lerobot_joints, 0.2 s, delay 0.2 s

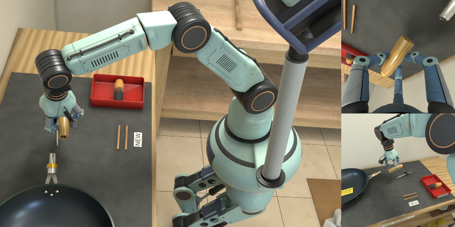R joints -24 31 68 -17 76 19, 540 174 138, 3 -23 -97, 99 16 -1, 33, tips 0 -30 146, 19 12 144, -18 12 144. Torso joints 248. Base. Camera 312 1032 1102, -7 -70 -72, -99 -4 13
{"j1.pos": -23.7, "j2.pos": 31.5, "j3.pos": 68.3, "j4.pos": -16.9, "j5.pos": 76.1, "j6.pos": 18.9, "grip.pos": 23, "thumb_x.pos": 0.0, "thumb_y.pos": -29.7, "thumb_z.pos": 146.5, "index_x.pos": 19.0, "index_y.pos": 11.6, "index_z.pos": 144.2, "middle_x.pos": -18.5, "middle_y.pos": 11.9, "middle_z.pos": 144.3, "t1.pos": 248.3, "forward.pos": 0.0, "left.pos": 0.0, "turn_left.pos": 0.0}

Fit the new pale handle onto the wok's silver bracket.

{"j1.pos": -26.5, "j2.pos": 38.6, "j3.pos": 56.1, "j4.pos": -18.9, "j5.pos": 81.9, "j6.pos": 19.5, "grip.pos": 13, "thumb_x.pos": 0.0, "thumb_y.pos": -17.8, "thumb_z.pos": 142.5, "index_x.pos": 16.5, "index_y.pos": 4.4, "index_z.pos": 142.2, "middle_x.pos": -16.4, "middle_y.pos": 2.9, "middle_z.pos": 142.3, "t1.pos": 248.4, "forward.pos": 0.0, "left.pos": -0.1, "turn_left.pos": 0.0}
